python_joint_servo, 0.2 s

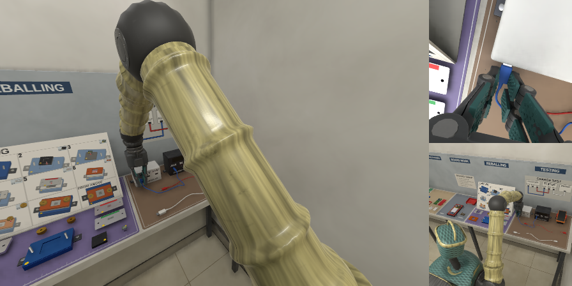R joints 143 -9 1 87 8 -57 1, 824 -123 56, -1 0 -100, 2 -100 0, 15. Torso joints 409. Base. Camera 127 -53 475, 77 -53 -36, -57 -82 0
arm.servo_j([2.500, -0.154, 0.018, 1.516, 0.133, -0.987, 0.013])
arm.gripper.move(0.015)
torso.move(0.409)
base.move(0.000, 0.000, 0.000)

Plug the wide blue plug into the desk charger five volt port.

arm.servo_j([2.488, -0.153, 0.016, 1.496, 0.132, -0.993, 0.015])
arm.gripper.move(0.000)
